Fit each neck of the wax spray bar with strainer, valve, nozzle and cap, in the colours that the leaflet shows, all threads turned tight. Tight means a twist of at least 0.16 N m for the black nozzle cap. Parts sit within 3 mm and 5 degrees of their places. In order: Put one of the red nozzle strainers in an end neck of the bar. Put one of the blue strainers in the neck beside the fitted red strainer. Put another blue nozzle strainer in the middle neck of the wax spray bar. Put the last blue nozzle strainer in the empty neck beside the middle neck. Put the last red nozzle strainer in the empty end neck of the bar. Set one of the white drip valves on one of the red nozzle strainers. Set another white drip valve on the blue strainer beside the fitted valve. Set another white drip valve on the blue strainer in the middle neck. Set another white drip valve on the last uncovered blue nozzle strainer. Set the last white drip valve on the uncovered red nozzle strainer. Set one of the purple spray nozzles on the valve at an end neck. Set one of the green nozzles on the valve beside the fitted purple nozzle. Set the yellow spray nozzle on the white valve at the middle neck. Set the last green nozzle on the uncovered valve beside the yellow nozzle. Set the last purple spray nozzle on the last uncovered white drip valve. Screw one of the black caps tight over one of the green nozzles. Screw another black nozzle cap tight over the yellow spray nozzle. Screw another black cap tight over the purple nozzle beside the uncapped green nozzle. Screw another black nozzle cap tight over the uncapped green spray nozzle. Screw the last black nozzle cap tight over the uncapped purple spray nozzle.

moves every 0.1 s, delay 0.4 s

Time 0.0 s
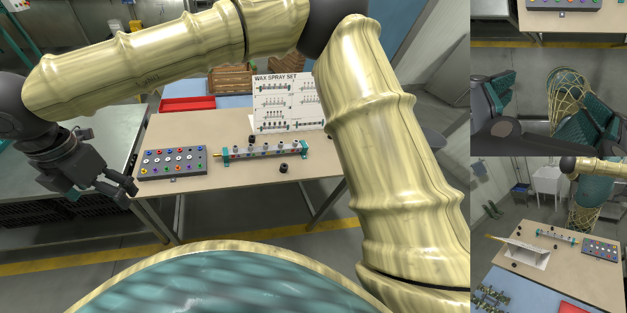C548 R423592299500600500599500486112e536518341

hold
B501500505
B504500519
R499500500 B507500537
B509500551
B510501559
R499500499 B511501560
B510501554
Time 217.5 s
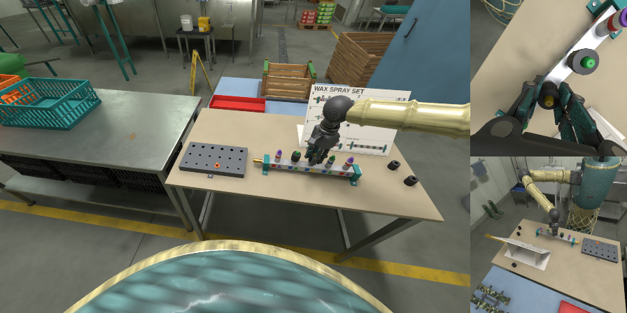C548 R579640373501600500490500599030e663548292

hold
R499500500500500501512
hold
hold
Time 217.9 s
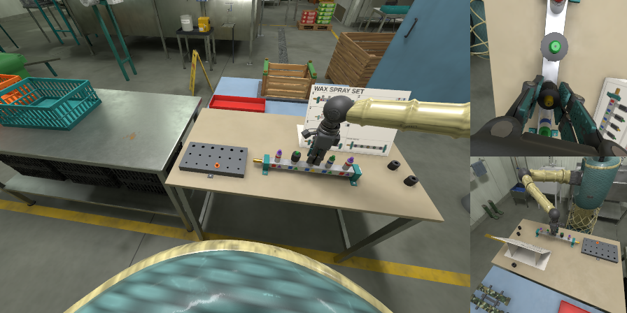C548 R579640373501600500534500594030e663548292

hold
R499499500500497500500
R499499500500479500500
R499499500501459500500
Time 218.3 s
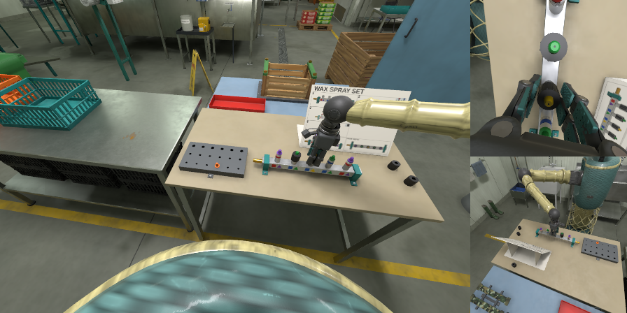C548 R579640373500600500534500594043e663548292

R500500500501451500500e502506499
R500500499500451500500
R500500499500451500500
R499500500501450500500
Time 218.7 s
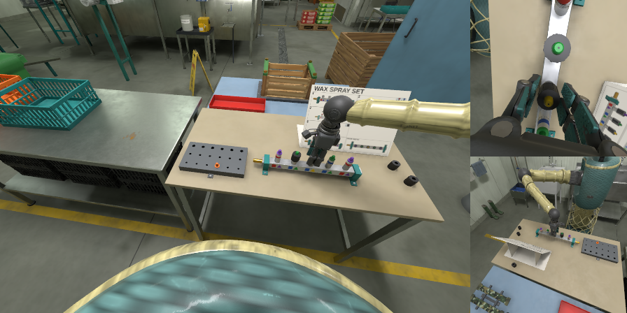C548 R579640373500600499512501599043e663548292

R499500500501450500500e502506499
R500499500501450500500
R500499500501450500500
R499500500500450500500
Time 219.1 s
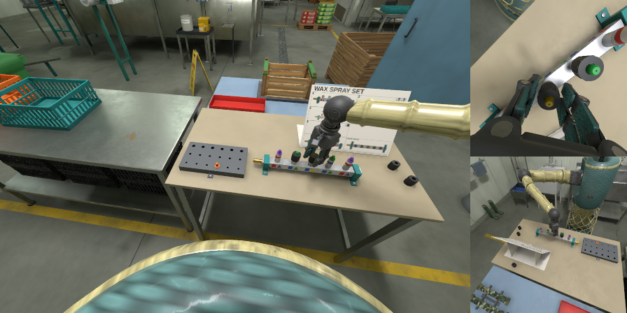C548 R579640373500600499440500580043e663550291

R499500500500450499500
R500500500501450500500e501504499
R500500500501450500500
R500500500500451500500e501504500
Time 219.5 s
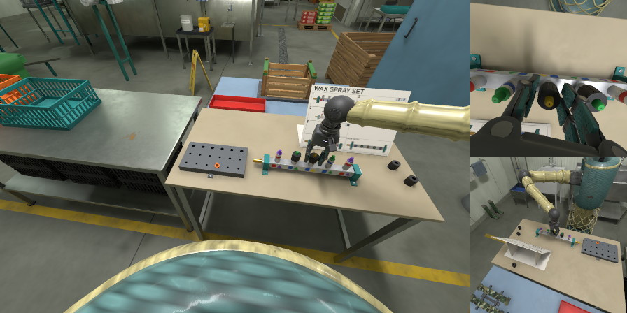C548 R579639373500600500401500515043e664551291

R499499500500450500500
R499500500501450500500
R499499500501450500500e501505500
R500499499500450500500
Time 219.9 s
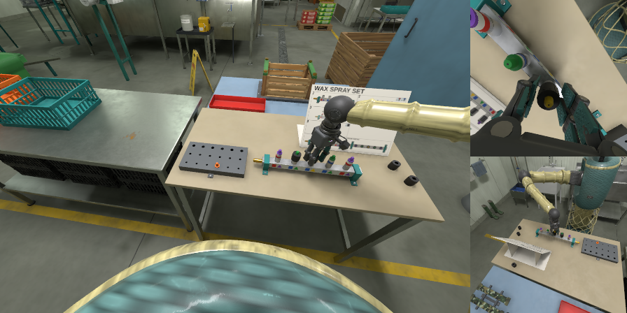C548 R579639373500600500418500442043e664552291

R500501500500451500500
R499500500501451500500
R499499500501450500500e501503499
R499499500501450500500
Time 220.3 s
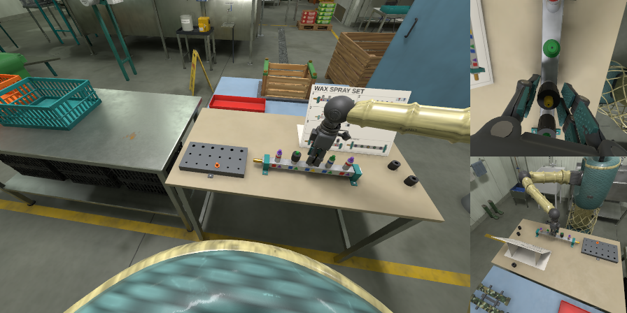C548 R579640373500600500481500402043e665554291

R500500500500450499500
R500500500500450499500e500502501
R499500500500452500500
R499500499500468500500
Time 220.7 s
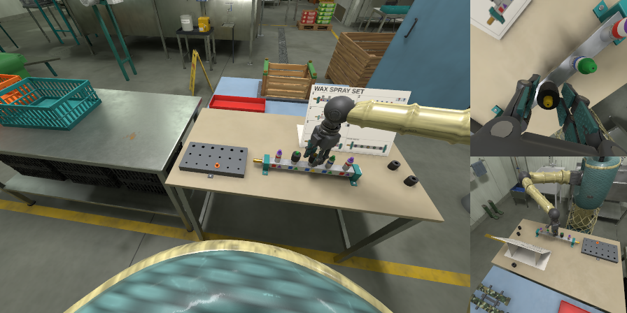C548 R579639373499600500555501416043e665555291

R500499500500487500500
hold
R499500500500500500478
hold
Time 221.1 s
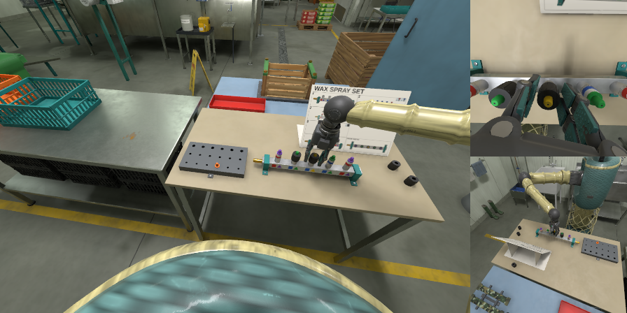C548 R579640373500600500596500473043e665556291

hold
hold
R499499500500502500500
R499500500500518500500
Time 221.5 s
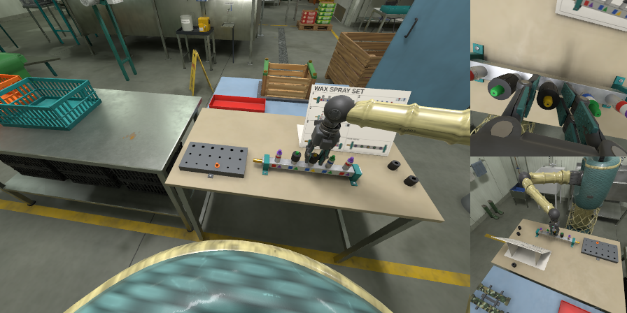C548 R579640373500600500598500479038e665556291

R499500500500537500500e501501499
R499500500500547500500
R500500500500550500500
R499500500500550500500e500499500
